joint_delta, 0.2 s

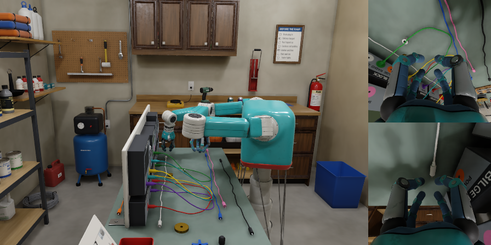R joints 87 10 -70 47 72 -93 79, 573 -47 67, 10 -19 -98, 88 -44 18, 31, tips 0 -22 123, 23 0 123, 0 22 123, -22 0 123. L joints 85 48 -66 127 93 -103 118, 343 160 149, 8 18 -98, -92 -36 -14, 32, tips 0 22 123, 23 0 123, 0 -23 123, -23 0 123. Torso joints 446. Base. Camera 137 1499 626, 20 -95 -24, -98 -21 2

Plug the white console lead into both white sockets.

R501488499471498508480500i501500500m500501500r500500500 Li501500500m500500500r500500500 B500500500
